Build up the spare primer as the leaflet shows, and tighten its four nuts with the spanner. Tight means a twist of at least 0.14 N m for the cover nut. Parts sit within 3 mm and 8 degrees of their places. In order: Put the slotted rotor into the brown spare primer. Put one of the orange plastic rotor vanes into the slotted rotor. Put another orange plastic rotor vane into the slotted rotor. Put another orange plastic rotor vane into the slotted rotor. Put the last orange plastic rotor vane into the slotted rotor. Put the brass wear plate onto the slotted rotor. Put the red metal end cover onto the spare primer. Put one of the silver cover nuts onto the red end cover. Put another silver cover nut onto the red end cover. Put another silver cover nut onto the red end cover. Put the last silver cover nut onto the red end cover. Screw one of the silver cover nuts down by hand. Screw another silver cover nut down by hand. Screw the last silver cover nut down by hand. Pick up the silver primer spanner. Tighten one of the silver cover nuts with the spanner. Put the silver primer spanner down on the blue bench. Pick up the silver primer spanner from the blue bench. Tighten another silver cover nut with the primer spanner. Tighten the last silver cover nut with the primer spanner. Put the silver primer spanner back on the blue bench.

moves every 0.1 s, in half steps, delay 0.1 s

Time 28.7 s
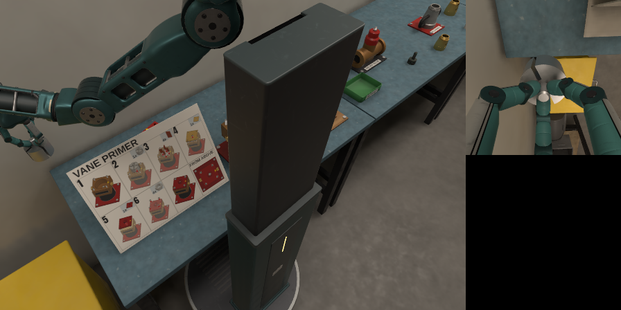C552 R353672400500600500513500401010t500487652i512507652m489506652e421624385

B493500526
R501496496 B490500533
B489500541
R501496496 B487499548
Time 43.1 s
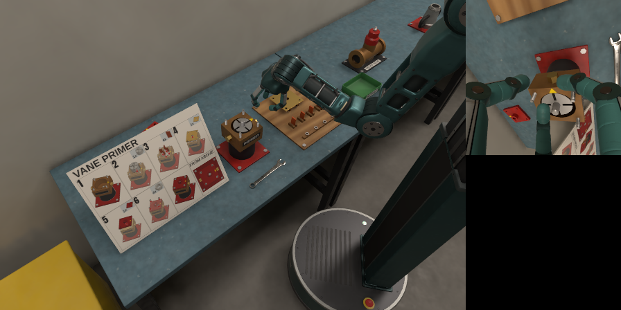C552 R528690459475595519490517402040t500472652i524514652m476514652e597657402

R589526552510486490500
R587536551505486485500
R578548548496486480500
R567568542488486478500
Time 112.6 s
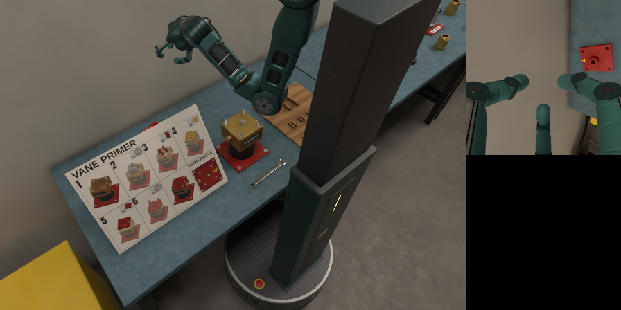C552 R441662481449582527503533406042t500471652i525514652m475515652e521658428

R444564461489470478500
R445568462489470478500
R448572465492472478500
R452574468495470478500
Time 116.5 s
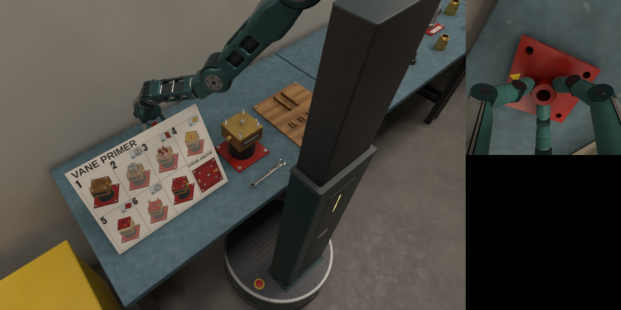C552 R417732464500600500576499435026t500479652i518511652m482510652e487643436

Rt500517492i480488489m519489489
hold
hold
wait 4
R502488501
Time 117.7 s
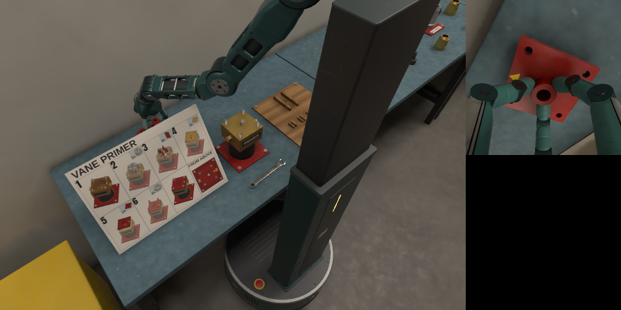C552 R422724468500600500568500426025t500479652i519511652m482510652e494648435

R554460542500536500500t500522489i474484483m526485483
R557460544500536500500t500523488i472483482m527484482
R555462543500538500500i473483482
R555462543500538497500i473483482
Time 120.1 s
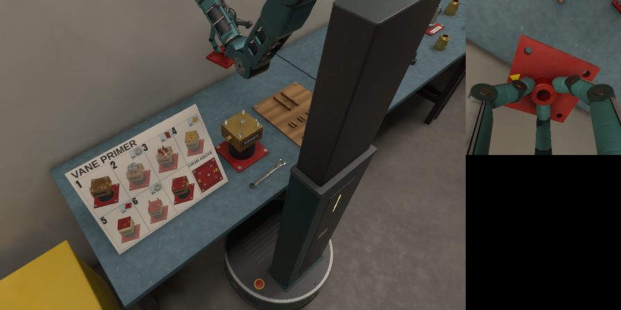C552 R490680521500600500426500432025t500479652i518511652m482510652e511648458

R509492505i473483482m526484482
Ri473483482m526484482
Ri473483482m526484482
Ri473483482
Ri473483482 B498500502
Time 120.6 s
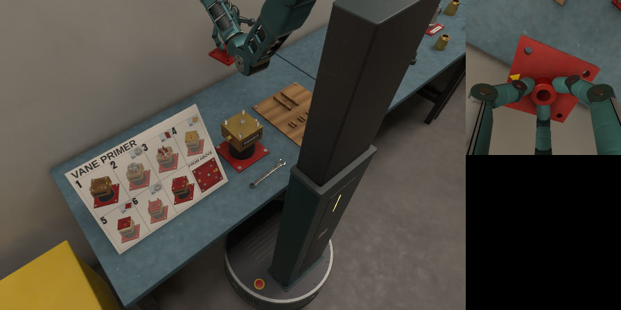C552 R491680522500600500424500434025t500479652i518511652m482510652e511647459

Ri473483482 B490500508
Ri473483482 B479500518
R504494495500500500500i473483482 B468499528
R505492491i473482482 B459499537
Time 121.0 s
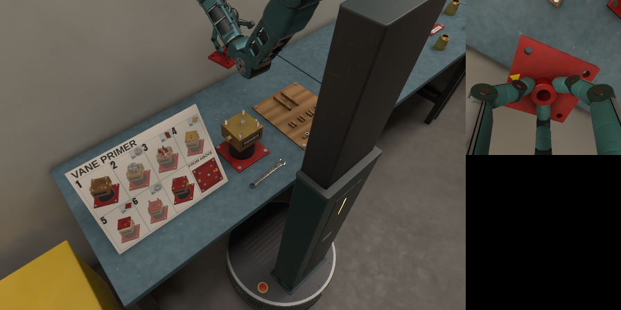C552 R490680514500600499428500431025t500479652i518511652m482510652e513647451

R504492490i473482482 B450498543
Ri473482482 B444497548
Ri473482482m526484483 B438497552
Ri473482482m526484483 B435497554
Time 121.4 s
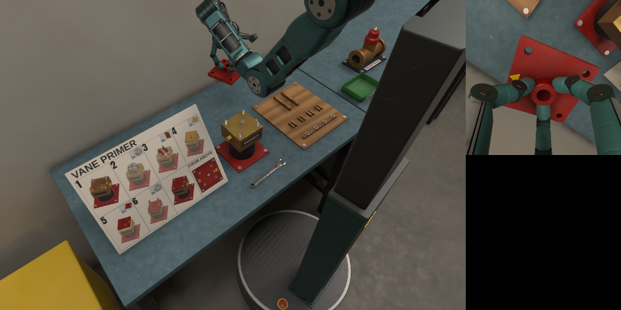C552 R492680487500600500438500421025t500479652i518511652m482510652e524647429

Ri473482482m526484483 B433496557
R502496499i473482482m526484483 B433496558
Ri473482482m526484483 B434497554
Ri473482482m526484483 B438497550
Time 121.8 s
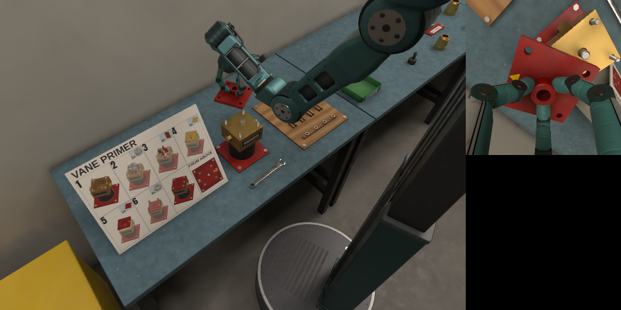C552 R500679455500600500453500412025t500479652i518511652m482510652e541647404

Ri473482482m526484483 B444497548
Ri474482482m526484483 B451498542
Ri474482482m526484483 B459498533
R498500505i474482482m526484483 B469499526
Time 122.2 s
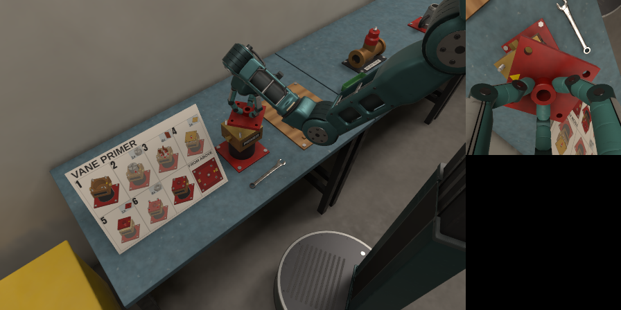C552 R509679433500600500464500407025t500479652i518511652m482510652e556647387

Ri474482482m526484483 B479499517
Ri474482482m526484483 B490499508
Ri474482482m526484483
Ri474482482m526484483
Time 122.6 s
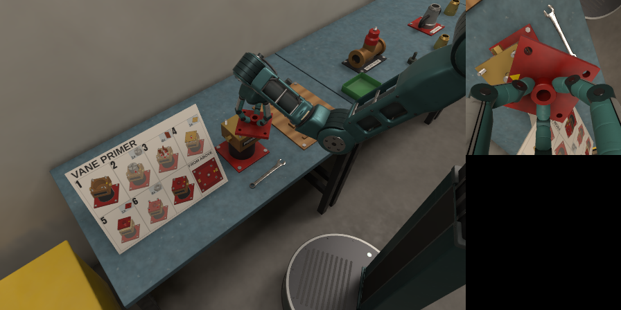C552 R512679428500600500467500405025t500479652i518511652m482510652e561647383

Ri474482482m526484483
Ri474482482m526484483
Ri474482482m526484483
Ri474482482m526484483
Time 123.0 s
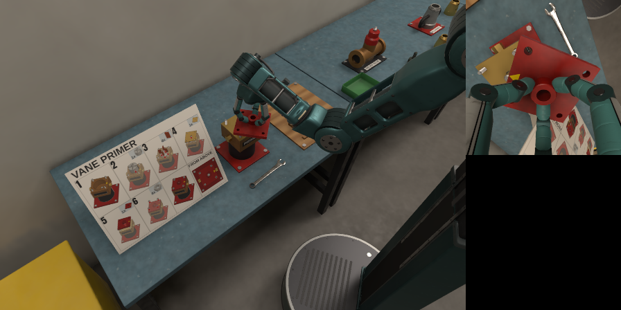C552 R512680428500600500467500405025t500479652i518511652m482510652e560647383

Ri474482482m526484483
Ri474482482m526484483
Ri474482482m526484483
Ri474482482m526484483 B500500500
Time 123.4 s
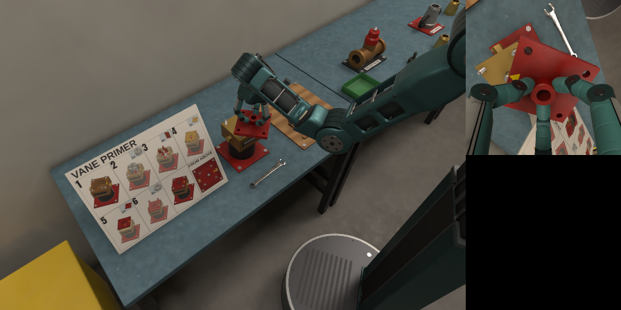C552 R512680428500600500468500405025t500479652i518511652m482510652e560647383

R501498502500504500500i474482482m526484483
R498500507500510500500i474482482m526484483
R493504515500518500500i474482482m526484483
R487506524500526500500i474482482m526484483
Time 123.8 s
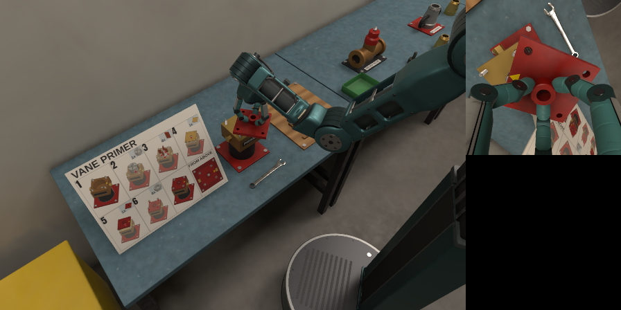C552 R511681430500600500458500409025t500479652i518511652m482510652e559646385

R486508526500532500500i474482482m526484483
R487508528500534500500i474482482m526484483
R487508528500534500500i474481482m526484483
R485508529500534500500i474481482m526484483
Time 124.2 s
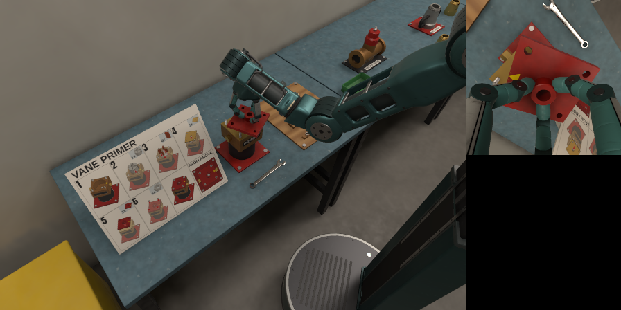C552 R508683436500600500439500421025t500479652i518511652m482510652e553641390

R484510527498532501500i474481482m526484483
R484510527498532501500i474481482m526484483
R486508526500532500500i474481482m526483483
R487508524500530500500i474481482m526483483
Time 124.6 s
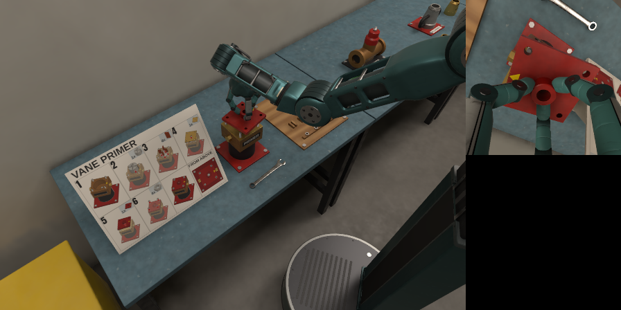C552 R504686442500600499420500440025t500479652i518511652m482510652e547633396

R494508517500522500500i474481482m526483483
R498510507500514500500i474481482m526483483
R500508500i474481482m526483483
R501502497501502502500i474481482m526483483
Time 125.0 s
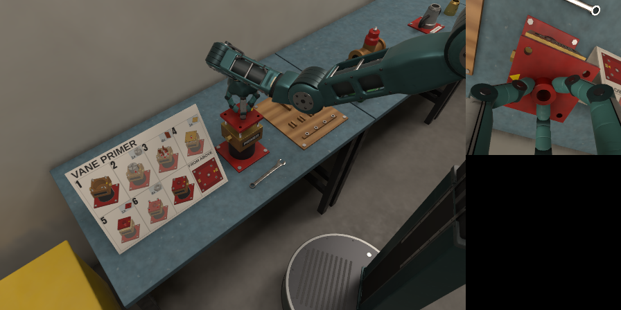C552 R504688444500600499415500447025t500479652i518511652m482510652e544628399

Ri474481482m526483483
R500498500500500500500i474481482m526483483
R500498500i474481482m526483483
Ri474481482m526483483
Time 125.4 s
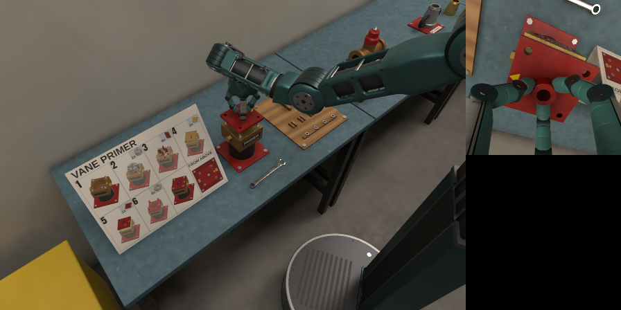C552 R504688444500600499415499448025t500479652i518511652m482510652e544629399

Ri474481482m526483483
Ri474481482m526483483
R502498499i474481482m526483483
R500502500i474481482m526483483
R501508502i474481482m526483483
R501510502i474481482m526483483
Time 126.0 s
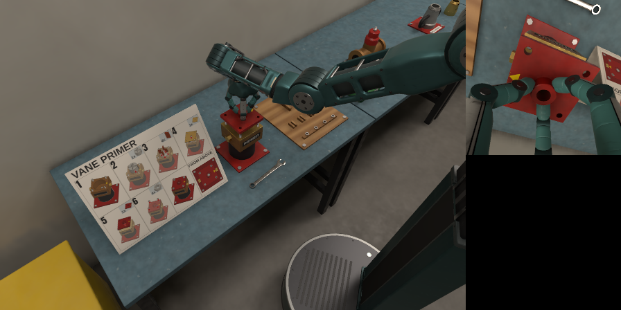C552 R504689444500600499415499448025t500479652i518511652m482510652e544628399

R500508500i474481482m526483483
R500506500i474481482m526483483
R500506500i474481482m526483483
R502508499i474481482m526483483
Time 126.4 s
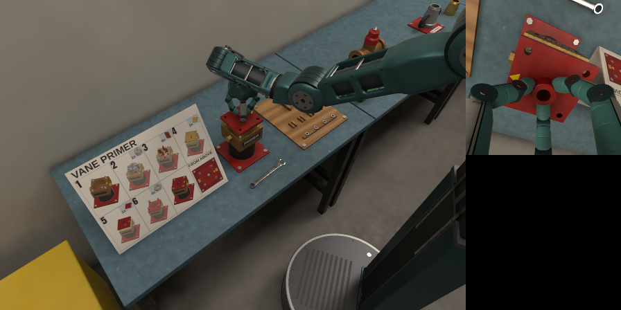C552 R504692444500600499415499448025t500479652i518511652m482510652e544628400

R500508500i474481482m526483483
R500508500i474481482m526483483
R500506500i474481482m526483483
R500506500i474481482m526483483
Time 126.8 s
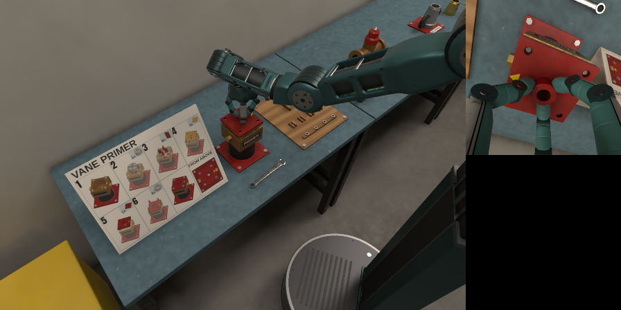C552 R504694444500600499415499448025t500479652i518511652m482510652e544628400

R500508500i474481482m526483483
R500508500i474481482m526483483
R502506499i474480482m526483483
R502506499i475480482m526483483
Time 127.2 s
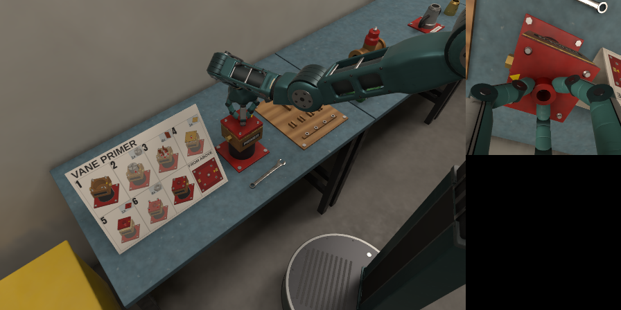C552 R504696444500600499415499448025t500479652i518511652m482510652e543627400

Ri475480482m526483483
R499502498i475480482m525483483
Ri475480482m526483483
Ri475480482m525483483
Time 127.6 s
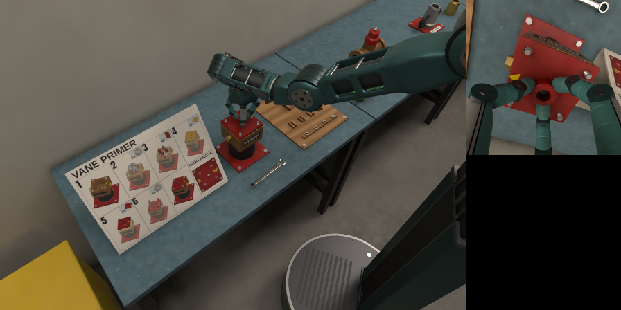C552 R504696444500600499415499448025t500479652i518511652m482510652e543627400

R500498500i475480482m525483483
Ri475480482m525483483
Ri475480482m525483483
Ri475480482m525483483
Ri475480482m525483483
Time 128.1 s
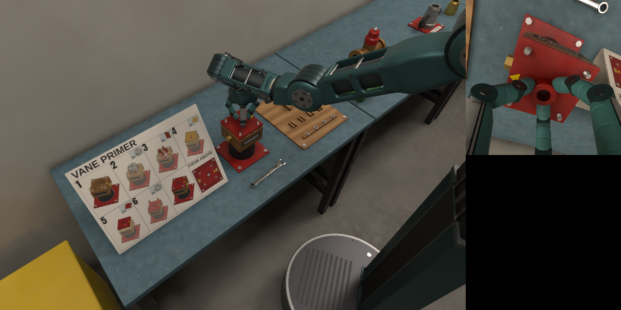C552 R504696444500600499415499448025t500479652i518511652m482510652e543627400

Ri475480482m525483483
R500498500i475480482m525483483
Ri475480482m525483483
R500500500t500521489i476483484m523485485
Rt500510496i489491494m511493494
R500502500t500499500i500500501m500500501
Rt500499500i501500500m499500500
Rt500498500i501501500m499501500
Ri501501499m499501499
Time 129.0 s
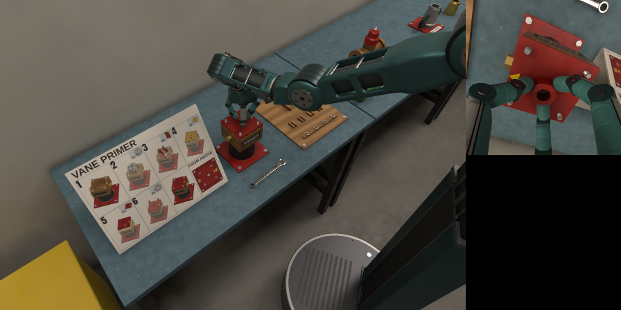C552 R504696444500600499415499448030t500477652i520512653m480511652e543627400

Rt500497499i503502499m497502499
Rt500493500i506504500m493504500
Rt500492500
Rt500495501m496502501
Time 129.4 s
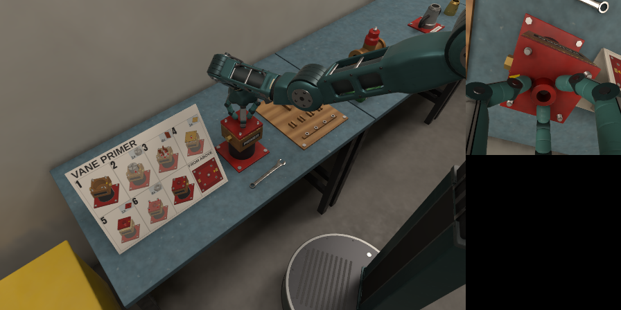C552 R504697444500600499415499448041t500471652i525514652m475514652e543627400

Ri501501500
hold
R500500500
R500494500
R500488500
R500480500
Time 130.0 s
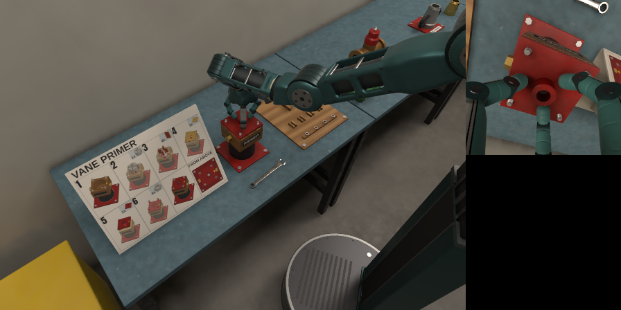C552 R504696444500600499415499448044t500469653i526515652m474515652e543628400

R502472499t500501500
R500468500
R500468500
R500478500
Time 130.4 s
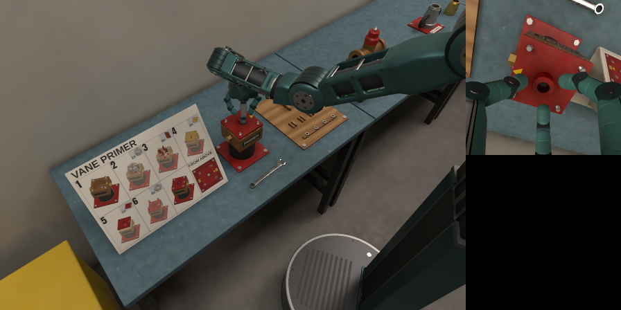C552 R504690444500600499415499448044t500470653i526515652m474515652e544629400

hold
hold
hold
Rt500495501i504502501m496502501
Rt500480504i517510504m483510504
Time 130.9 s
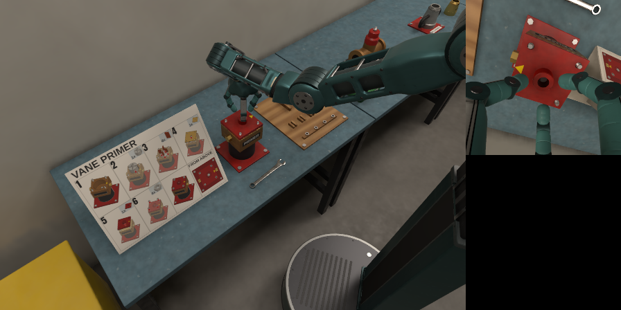C552 R504688444500600499415499448044t500470653i526515652m474515653e544629400

Rt500465504i533519504m467519504
Rt500456500i540523500m460523500
Rt500465496i532519496m468519496
Rt500479495
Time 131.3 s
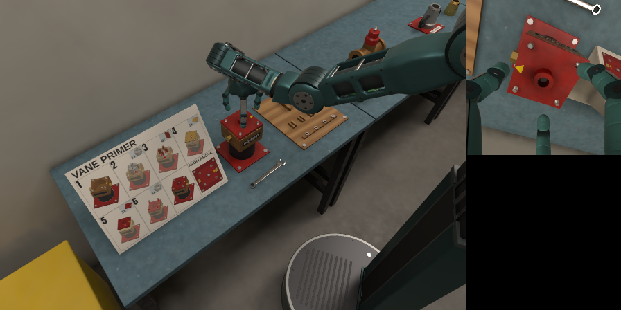C552 R504688444500600499415499448123t500430656i561535656m440535657e544629400

Rt500490497
Rt500496499
hold
Rt500501500
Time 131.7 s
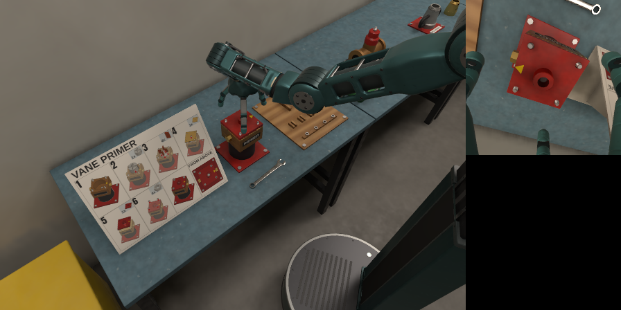C552 R504688444500600499415499448148t500415652i573542653m428542653e544629400

R503498501503500503500t500511500i496498500m504498500
R512496504507500506500t500513500i491495500m509495500
R526500507510500511500t500511500i490494500m510494500
R537506514518498519500t500508500i490495500m509495500
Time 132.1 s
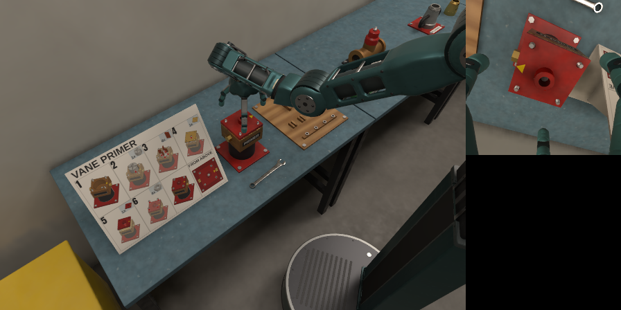C552 R505688445497600502415498448135t500426653i567538653m434538653e549634397

R547514517523498523500t500505500i491495500m509495500
R555518516527498522500t500505500i490494500m509495500
R557520517529498521500t500504500i490494500m509495500
R559522521531500521500t500506500i490494500m509495500
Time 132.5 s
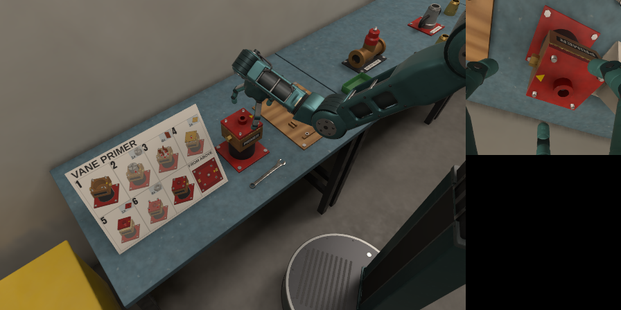C552 R515691449481596519416494445113t500433653i555532653m445532653e566648388

R560524523533500520500t500507500i490494500m509495500
R565524525534500517500t500508500i490494500m509495500
R572526527535500513500t500508500i490494499m510494500
R581530530535502508500t500508500i490494494m510494497
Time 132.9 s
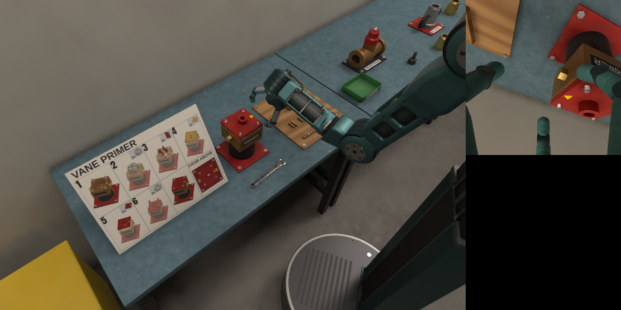C552 R529695455468585541417496444091t500442653i543525653m455526653e584656377

R589534533532502501500t500508499i490494489m510494492
R592536536528502494500t500508499i489494485m510494487
R593536538519504487500t500511496i490494489m510494487
R592536541508504480500t500512492i490494494m510494491
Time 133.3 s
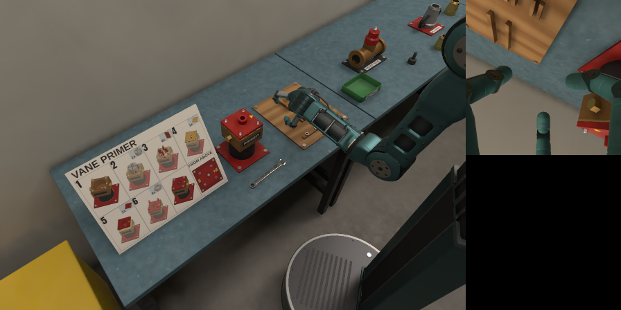C552 R548702463469575559417509445063t500451652i529517640m468518643e595658369

R590534542495504476500t500511489i491495498m510495495
R589532540484504474500t500512487i495497499m508495498
R582528538476504475500t500511491i495497499
R573524535471502479500t500509496i497498500m504497500
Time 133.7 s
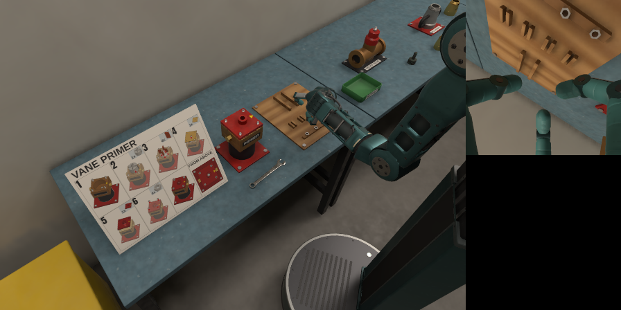C552 R570710472485584553418520446035t500469637i520512636m480512636e594658374

R565520532466500483500t500506499
R560520529465500485500t500505500
R556518526465498487500t500504500
R554518525464498490500m501499499
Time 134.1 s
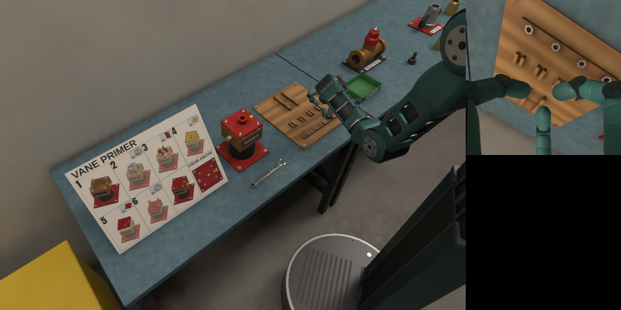C552 R582715477494594533421515441027t500476637i518510636m482510637e591655388

R550518526465498492500t500503499i496498498m504498498
R548516525466498493500t500500499i499500500m501500500
R537514518471498496500t500502499i497498499m503498499
R521516509482500498500t500501501i502501501m498501501
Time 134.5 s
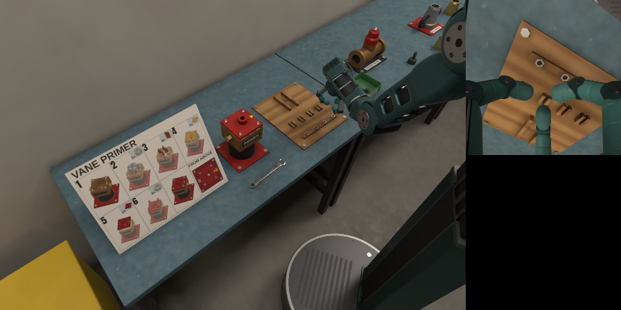C552 R593719482499600507422504437023t500478636i516509636m484509636e591648405

R510516503491500499500
hold
hold
R498498501500500500500
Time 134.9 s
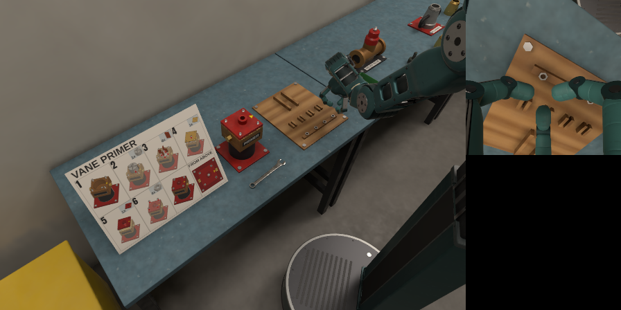C552 R595721483500600500422500437024t500479637i517510636m483510636e591646408

hold
R501500502
R500504500
R500516500e500516500
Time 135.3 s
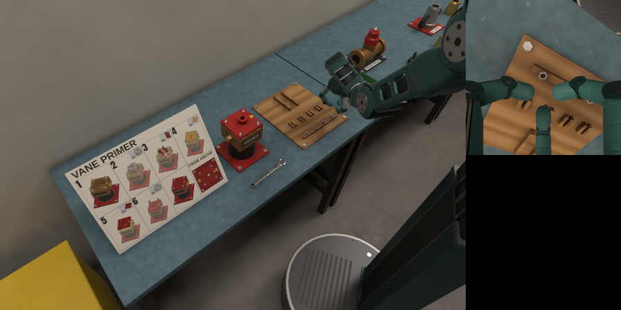C552 R595722483500600500422500437024t500479637i518510636m482510636e591646409

R500528500e500532500
R499532498e499538498
R500524500e499526498
Re500512500
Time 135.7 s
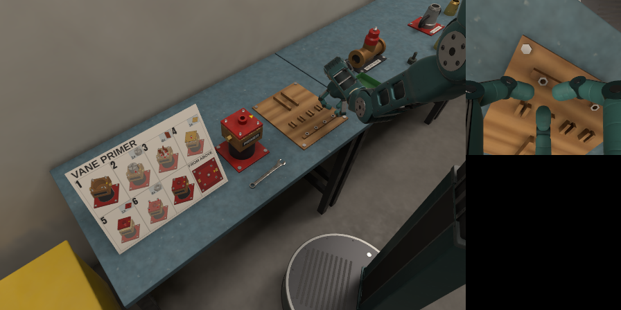C552 R595728483500600500422500437024t500479637i518510636m482510636e591652409

hold
hold
hold
hold
